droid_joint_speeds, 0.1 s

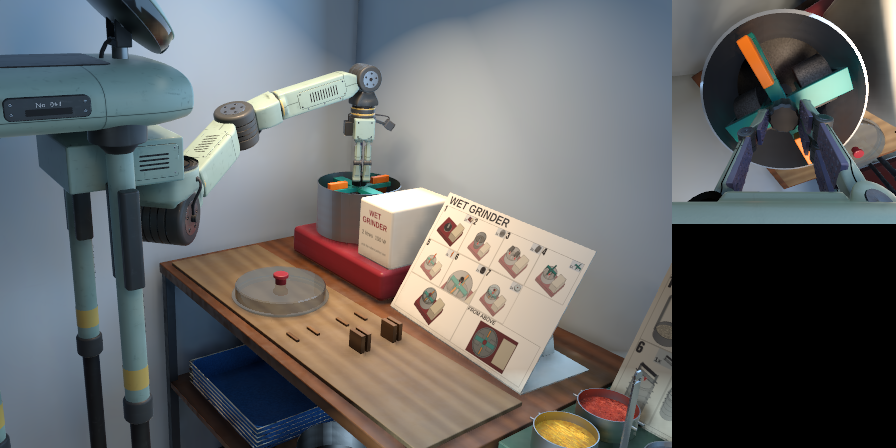R joints -45 108 84 53 79 105 17, 840 184 1008, 0 0 -100, -46 -89 0, 38. Torso joints 621. Base. Camera -265 -1237 1479, 56 76 -33, 82 -58 4

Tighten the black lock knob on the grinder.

[0.02, -0.04, -0.07, -0.02, 0.08, 0.04, 1.98, 0.77, 0.000, 0.000, 0.000, 0.00]
